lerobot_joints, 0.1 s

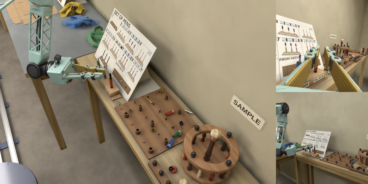R joints -22 69 132 -109 106 23, 724 -55 122, 69 -71 14, -71 -71 -4, 17. Torso joints 144. Camera 453 -895 869, 35 61 -71, 87 -49 0
{"j1.pos": -21.7, "j2.pos": 69.4, "j3.pos": 132.0, "j4.pos": -108.6, "j5.pos": 105.5, "j6.pos": 22.9, "grip.pos": 9, "t1.pos": 143.6}

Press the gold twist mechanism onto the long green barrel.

{"j1.pos": -24.6, "j2.pos": 66.3, "j3.pos": 126.9, "j4.pos": -93.2, "j5.pos": 99.9, "j6.pos": 22.5, "grip.pos": 9, "t1.pos": 143.8}
